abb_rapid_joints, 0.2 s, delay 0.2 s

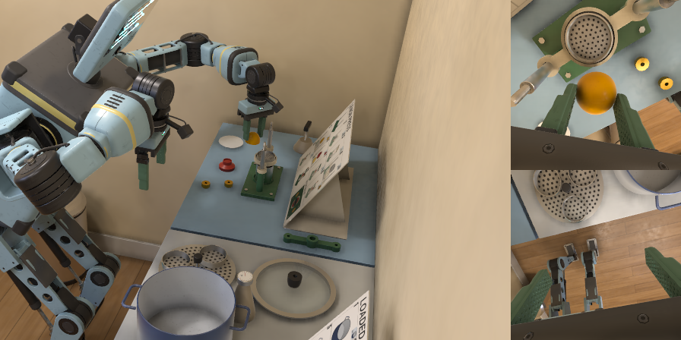R joints 150 52 -85 118 -59 106 -108, 385 -226 329, 0 0 -100, 0 -100 0, 110. L joints 126 57 -91 96 95 -94 -4, 529 340 160, -1 -1 -100, -70 -72 1, 44. Torso joints 371. Base. Camera 791 -1416 1132, -12 84 -53, 98 19 9
T_ROB_R: MoveAbsJ [149.7,51.6,-84.7,117.9,-59.1,105.7,-108.4], vmax, fine, tool0;
T_ROB_R: g_MoveTo 110.0;
T_ROB_L: MoveAbsJ [126.2,56.8,-91.1,96.4,94.8,-94.1,-4.3], vmax, fine, tool0;
T_ROB_L: g_MoveTo 44.3;
Set_torso [371.0];
Set_base [0.0,0.0,0.0];

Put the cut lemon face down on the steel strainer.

T_ROB_R: MoveAbsJ [149.6,51.7,-84.8,118.1,-59.1,105.5,-108.4], vmax, fine, tool0;
T_ROB_L: MoveAbsJ [123.7,47.6,-91.4,84.1,93.2,-91.9,-7.6], vmax, fine, tool0;
T_ROB_L: g_MoveTo 43.0;
Set_torso [372.0];
